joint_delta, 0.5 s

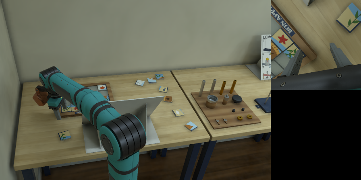R joints -35 -2 107 -7 76 -39, 541 301 62, 5 -12 -99, -97 25 -8, 65. Base. Camera -489 56 1010, 79 -9 -61, -6 -100 7

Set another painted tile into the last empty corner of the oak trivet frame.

R422422595468507230500
